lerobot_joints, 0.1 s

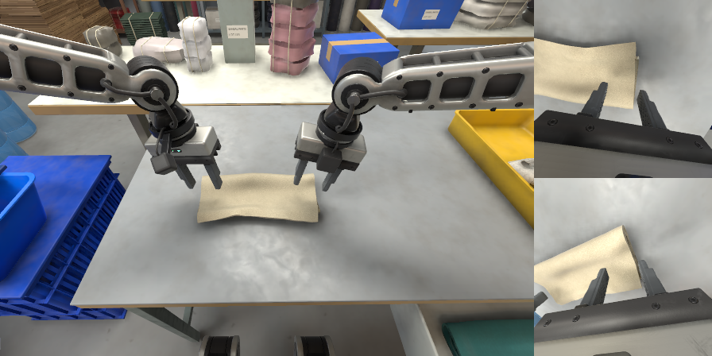R joints 99 35 -108 106 -84 67 -103, 426 -93 800, 2 16 -99, -15 -98 -16, 50. L joints 111 36 -124 106 -73 58 51, 423 130 801, -2 -15 -99, 14 98 -15, 50. Torso joints 290. Base. Head 0 49. Camera 118 0 1160, 66 0 -75, 0 -100 0
{"right_j1.pos": 99.1, "right_j2.pos": 35.2, "right_j3.pos": -108.4, "right_j4.pos": 105.6, "right_j5.pos": -83.9, "right_j6.pos": 66.7, "right_j7.pos": -103.2, "right_grip.pos": 45, "left_j1.pos": 111.1, "left_j2.pos": 36.2, "left_j3.pos": -124.3, "left_j4.pos": 106.1, "left_j5.pos": -72.7, "left_j6.pos": 58.4, "left_j7.pos": 51.2, "left_grip.pos": 45, "t1.pos": 290.1, "forward.pos": 0.0, "left.pos": 0.0, "turn_left.pos": 0.0, "pan.pos": 0.0, "tilt.pos": 48.7}

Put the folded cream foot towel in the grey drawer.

{"right_j1.pos": 96.9, "right_j2.pos": 34.8, "right_j3.pos": -108.3, "right_j4.pos": 103.5, "right_j5.pos": -83.7, "right_j6.pos": 66.0, "right_j7.pos": -112.1, "right_grip.pos": 43, "left_j1.pos": 110.6, "left_j2.pos": 35.6, "left_j3.pos": -126.4, "left_j4.pos": 105.8, "left_j5.pos": -73.9, "left_j6.pos": 55.0, "left_j7.pos": 58.2, "left_grip.pos": 45, "t1.pos": 289.6, "forward.pos": -0.2, "left.pos": 0.0, "turn_left.pos": 0.0, "pan.pos": 0.0, "tilt.pos": 48.6}
